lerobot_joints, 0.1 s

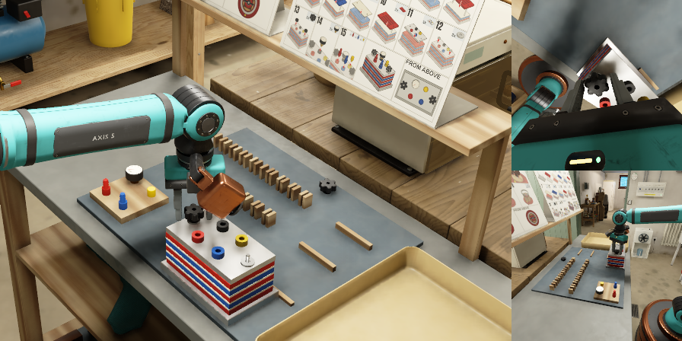R joints 12 -9 107 0 82 117, 554 -103 139, 0 0 -100, 78 -62 0, 48. Base. Camera -331 -1087 1146, 60 56 -56, 71 -71 5
{"j1.pos": 11.8, "j2.pos": -8.8, "j3.pos": 106.7, "j4.pos": 0.0, "j5.pos": 82.3, "j6.pos": 116.6, "grip.pos": 44, "forward.pos": 0.0, "left.pos": 0.0, "turn_left.pos": 0.0}

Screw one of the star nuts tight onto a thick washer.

{"j1.pos": 11.8, "j2.pos": -8.9, "j3.pos": 106.7, "j4.pos": 0.0, "j5.pos": 82.3, "j6.pos": 117.2, "grip.pos": 44, "forward.pos": 0.0, "left.pos": 0.1, "turn_left.pos": 0.0}
